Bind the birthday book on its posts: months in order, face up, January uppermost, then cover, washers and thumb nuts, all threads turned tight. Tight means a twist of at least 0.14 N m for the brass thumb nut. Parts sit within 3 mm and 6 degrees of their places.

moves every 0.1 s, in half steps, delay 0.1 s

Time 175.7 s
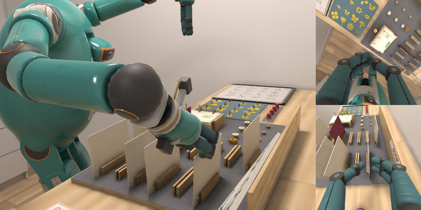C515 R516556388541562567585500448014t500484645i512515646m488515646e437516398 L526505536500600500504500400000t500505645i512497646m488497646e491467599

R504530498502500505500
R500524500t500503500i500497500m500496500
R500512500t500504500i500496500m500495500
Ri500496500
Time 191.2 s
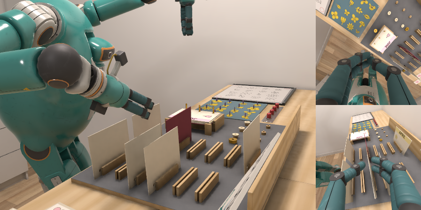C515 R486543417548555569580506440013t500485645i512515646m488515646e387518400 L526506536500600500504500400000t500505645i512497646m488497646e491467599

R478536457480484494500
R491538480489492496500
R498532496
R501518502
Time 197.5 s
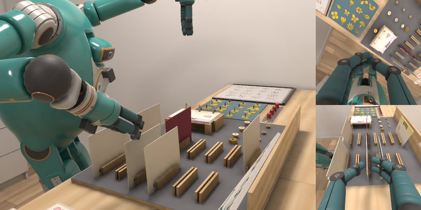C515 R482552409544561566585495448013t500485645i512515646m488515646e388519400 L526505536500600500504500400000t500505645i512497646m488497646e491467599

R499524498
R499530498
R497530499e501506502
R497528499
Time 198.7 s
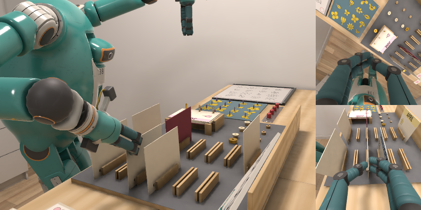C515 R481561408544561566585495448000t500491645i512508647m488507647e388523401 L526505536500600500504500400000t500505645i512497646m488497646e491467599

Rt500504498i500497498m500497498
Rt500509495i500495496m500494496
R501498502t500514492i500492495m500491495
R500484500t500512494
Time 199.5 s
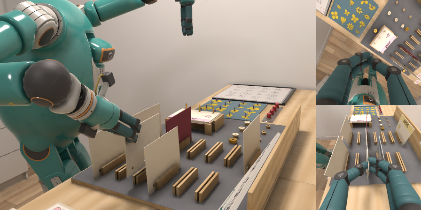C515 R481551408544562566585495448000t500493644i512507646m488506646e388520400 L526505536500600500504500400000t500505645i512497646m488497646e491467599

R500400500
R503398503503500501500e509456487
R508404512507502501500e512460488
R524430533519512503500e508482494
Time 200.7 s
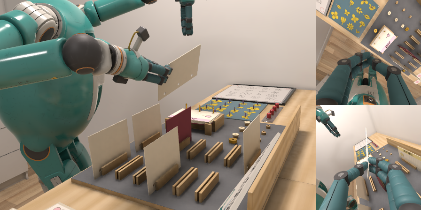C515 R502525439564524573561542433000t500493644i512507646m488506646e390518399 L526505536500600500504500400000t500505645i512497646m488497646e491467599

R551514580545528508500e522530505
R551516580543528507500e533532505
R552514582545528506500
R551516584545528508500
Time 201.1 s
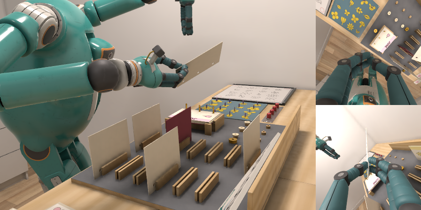C515 R514528457577504563545567441000t500493644i512507646m488506646e396526400 L526505536500600500504500400000t500505645i512497646m488497646e491467599

R549518585544528509500
R546522587541530512500
R539530590540532515500e595558530
R527542593533534520500e591582555
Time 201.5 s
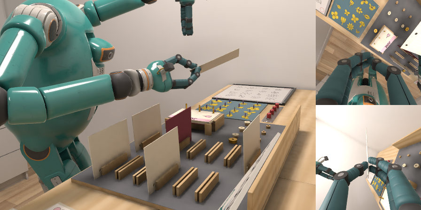C515 R525532475590493544527587459000t500493644i512507646m488506646e412535402 L526505536500600500504500400000t500505645i512497646m488497646e491467599

R515554596528534527500e584600583
R501566598521534532500e566606608
R487574592516530535500e541602624
R463570574510522526500e498578606
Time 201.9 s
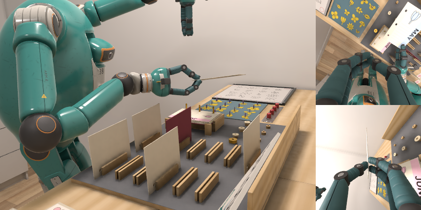C515 R528545496598506519500597474000t500493644i512507646m488506646e429556420 L526505536500600500504500400000t500505645i512497646m488497646e491467599

R443572548506516519500
R434556523504508509500
R434548510
R450536505
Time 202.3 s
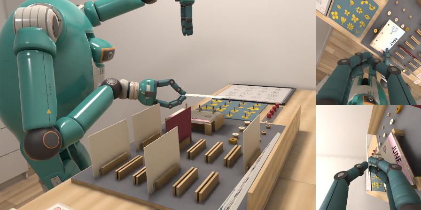C515 R515560505598517510486597479000t500493644i512507646m488506646e422569438 L526505536500600500504500400000t500505645i512497646m488497646e491467599

R468524501
R485512500
hold
R500500500
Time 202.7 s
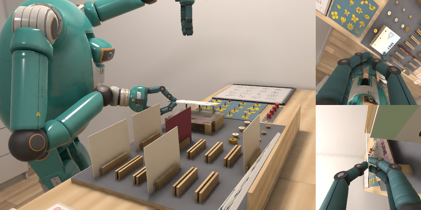C515 R509564506598517510486597479000t500493644i512507646m488506646e413569438 L526505536500600500504500400000t500505645i512497646m488497646e491467599

hold
hold
hold
hold
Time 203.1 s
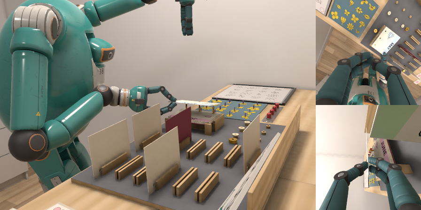C515 R509564506598517510486597479000t500493644i512507646m488506646e413569438 L526505536500600500504500400000t500505645i512497646m488497646e491467599

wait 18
Ri500492497m500490495
hold
hold
R500506500
R500514500498500501500
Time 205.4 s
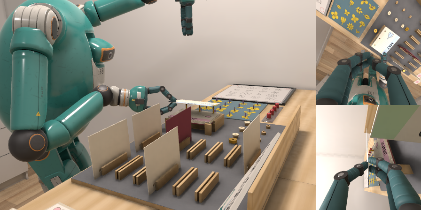C515 R509564506598517510486597479000t500493644i512507646m488506646e413569438 L526505536500600500504500400000t500505645i512497646m488497646e491467599

R500512500490500507500
R501504502484500509500
R503500501488500508500
hold
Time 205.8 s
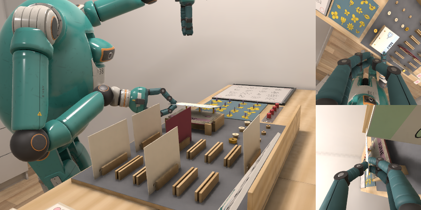C515 R509566506597522509481594472000t500493644i512507646m488505646e415570438 L526505536500600500504500400000t500505645i512497646m488497646e491467599

hold
hold
hold
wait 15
R498496501507500497500i500491496m500491496
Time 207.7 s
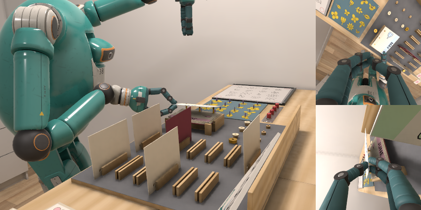C515 R509566506597523508480594471000t500493644i512507646m488505646e415570438 L526505536500600500504500400000t500505645i512497646m488497646e491467599

R496492502512500492500
R498492501512500492500
R498492501510500493500
R497494499
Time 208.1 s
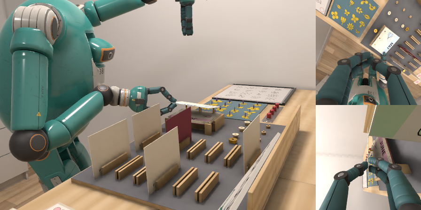C515 R509565506598517510485597479000t500493644i512507646m488506646e412570438 L526505536500600500504500400000t500505645i512497646m488497646e491467599

R499498498502500499500
hold
hold
hold
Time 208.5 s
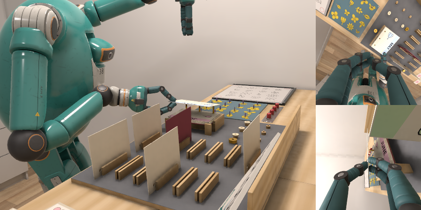C515 R509564506598516510486597480000t500493644i512507646m488506646e412569438 L526505536500600500504500400000t500505645i512497646m488497646e491467599

hold
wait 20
R502506499498500496500
R504512498497502493500
R502510499495502498500
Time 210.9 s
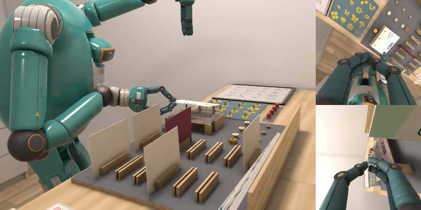C515 R509565506598516510487597480000t500493644i512507646m488506646e412569438 L526505536500600500504500400000t500505645i512497646m488497646e491467599

R501506502493500503500
R501502502489500505500e520498495
R500502500485500507500
hold
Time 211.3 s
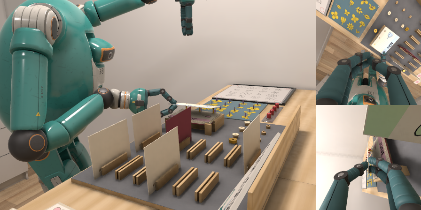C515 R509566506598517509486596474000t500493644i512507646m488506646e413570438 L526505536500600500504500400000t500505645i512497646m488497646e491467599

hold
hold
hold
hold
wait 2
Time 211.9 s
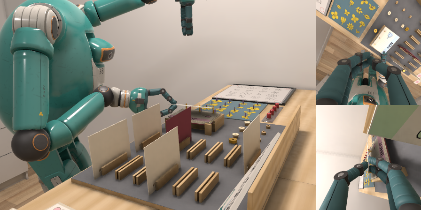C515 R509567506598519508484594470000t500493644i512507646m488506646e414569438 L526505536500600500504500400000t500505645i512497646m488497646e491467599

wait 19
Ri500491496m500492497
hold
hold
hold
hold
hold
hold
hold
Rt500509496i500493497m500493497
Rt500504499i500497499m500497499
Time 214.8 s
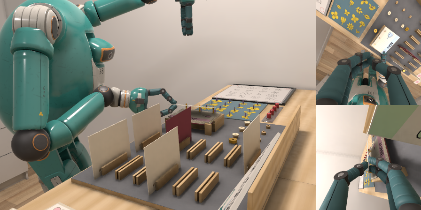C515 R509567506598519508484594470000t500493644i512507646m488506646e414569438 L526505536500600500504500400000t500505645i512497646m488497646e491467599

Rt500499500i500501500m500501500
Rt500498500i500502500m500502500
Rt500497500i500503500m500503500
Rt500496500i500504500m500504500
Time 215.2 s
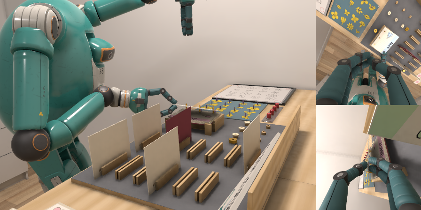C515 R509567506598519508484594470001t500490645i512509646m488507646e414569438 L526505536500600500504500400000t500505645i512497646m488497646e491467599

Rm500504500
Ri500503500m500505500
hold
hold
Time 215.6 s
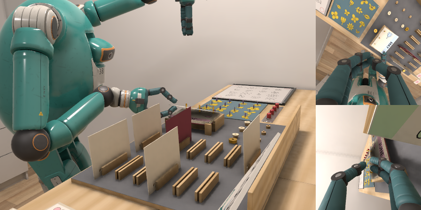C515 R509567506598519508484594470009t500487645i512512646m488512646e414569438 L526505536500600500504500400000t500505645i512497646m488497646e491467599

Rm500501500
R488498503
R473496508
R467494510
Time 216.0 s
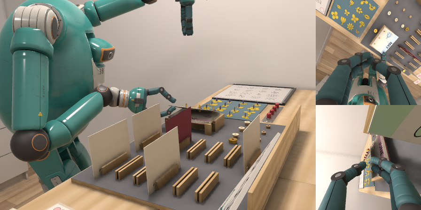C515 R507566506598519508484594470010t500487645i512513646m488514646e414569438 L526505536500600500504500400000t500505645i512497646m488497646e491467599

R471494509t500499500i500501500m500501500
R494490501t500498500
R522484495i500502500
R549472487
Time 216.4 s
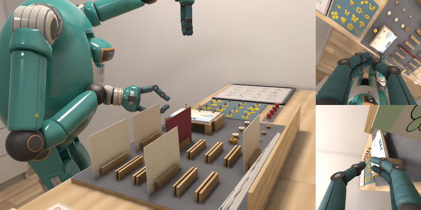C515 R504564507598519508484594470012t500486645i512514646m488514646e410570439 L525505536500600500504500400000t500505645i512497646m488497646e491467599

R568462480t500499500
R580454479498498501500
R584448477497496499500
R568440465490486492500
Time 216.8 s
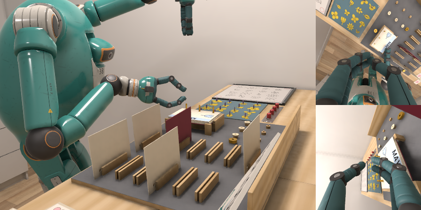C515 R519555503598519509484594470013t500484645i512515646m488515646e424569438 L526505536500600500504500400000t500505645i512497646m488497646e491467599

R544434447479476483500
R524438432473468479500
R513448426470464478500
R510464425467462480500e471354383
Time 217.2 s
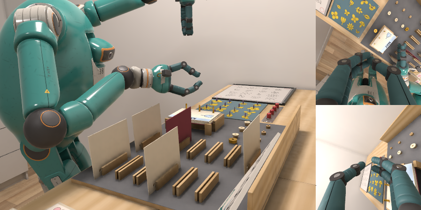C515 R528541491596509525504589454014t500484645i512515646m488515646e433553418 L526505536500600500504500400000t500505645i512497646m488497646e491467599

R515478421464464483500e473346407
R520490418462466489500e476360436
R523498419460466489500e475398463
R524506417459466492500
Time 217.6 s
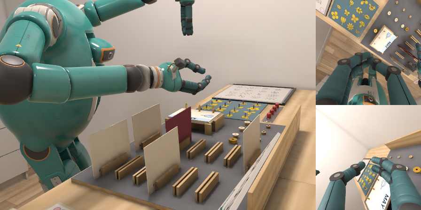C515 R532536474587509548528571436014t500484645i512515646m488515646e427521398 L526505536500600500504500400000t500505645i512497646m488497646e491467599

R526514416458466495500
R526512416458466495500
R526510416457468493500
R527510418457468493500
